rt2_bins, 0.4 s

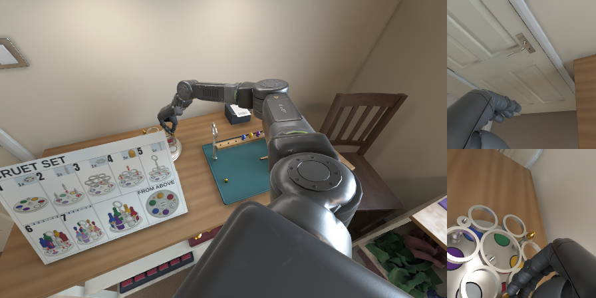R 574 -402 98, 2 0 -100, 86 52 2, 0, tips 16 39 124, 24 50 125, 7 51 125, -10 41 64, -22 40 58. L 565 211 459, 0 0 -100, -100 0 0, 96, tips 15 12 123, 21 -106 124, 4 -106 125, -13 -107 122, -28 -104 102. Base. Head -54 46. Camera 50 -65 604, 39 -56 -73, -81 -59 2

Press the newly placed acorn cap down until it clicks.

0 130 127 147 128 128 128 255 128 128 128 128 128 128 128 128 128 128 128 128 128 128 128 130 127 127 128 128 128 0 128 128 128 128 128 128 128 128 128 128 128 128 128 128 128 128 128 128 128 128
